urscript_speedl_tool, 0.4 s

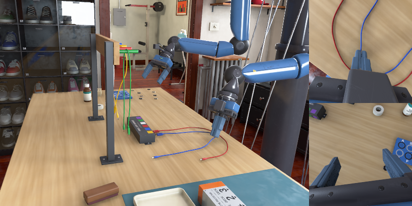R -4 277 1334, -50 75 -44, -74 -11 66, 94. L 229 380 897, -31 88 -36, -74 1 67, 1. Base. Camera 407, 1 29 96, 100 -3 0

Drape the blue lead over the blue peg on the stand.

speedl(in_tool([0.000, 0.000, 0.000, 0.00, 0.00, 0.00]), a=5) # right
rq_move(0) # right
speedl(in_tool([0.104, 0.047, -0.109, -0.16, 0.08, 0.56]), a=5) # left
rq_move(254) # left
set_base([0.000, 0.000, 0.000])
